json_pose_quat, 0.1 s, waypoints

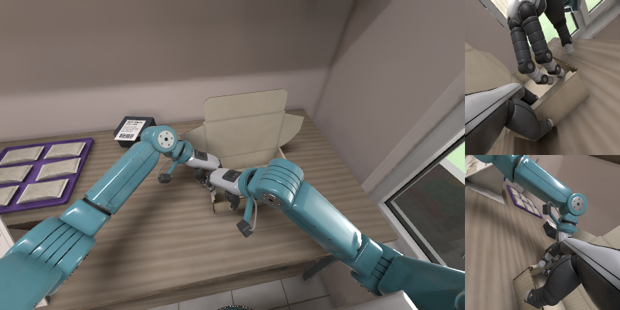R 414 -40 96, 12 10 -99, 78 61 16, 55, tips 15 9 124, 19 72 125, 5 86 126. L 512 -14 37, -1 0 -100, -4 100 0, 5, tips 18 -38 123, 21 -58 125, 4 -58 125. Base. Head -11 48. Camera 147 -16 557, 66 -13 -74, -20 -98 0
{"right": {"position": [0.414, -0.040, 0.096], "rotation": [0.034, 0.439, 0.895, 0.070], "gripper": 0.055, "thumb": [0.015, 0.009, 0.124], "index": [0.019, 0.072, 0.125], "middle": [0.005, 0.086, 0.126]}, "left": {"position": [0.512, -0.014, 0.037], "rotation": [0.003, 0.022, -1.000, 0.002], "gripper": 0.005, "thumb": [0.018, -0.038, 0.123], "index": [0.021, -0.058, 0.125], "middle": [0.004, -0.058, 0.125]}, "base": [0.000, 0.000, 0.000], "head": [-0.199, 0.834]}

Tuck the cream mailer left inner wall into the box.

{"right": {"rotation": [0.035, 0.442, 0.894, 0.068], "gripper": 0.059, "thumb": [0.015, 0.010, 0.125], "index": [0.021, 0.084, 0.126], "middle": [0.004, 0.084, 0.126]}, "left": {"position": [0.512, -0.014, 0.036], "rotation": [0.005, 0.023, -1.000, 0.004], "gripper": 0.000, "thumb": [0.019, -0.044, 0.121], "index": [0.021, -0.054, 0.123], "middle": [0.004, -0.054, 0.123]}, "head": [-0.198, 0.834]}
